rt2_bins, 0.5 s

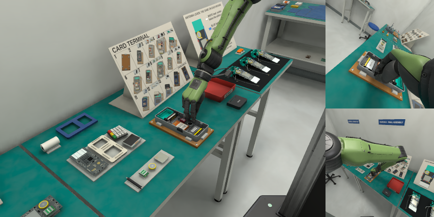R 273 -477 869, 8 2 -100, 99 11 8, 3, tips 15 37 124, 24 55 126, 7 55 125, -10 43 56. Base. Camera 908 -6 1443, -58 -58 -57, -71 71 0

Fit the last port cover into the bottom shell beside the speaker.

0 128 128 123 128 128 128 255 128 128 128 128 128 128 128 128 128 128 128 128 128 128 128
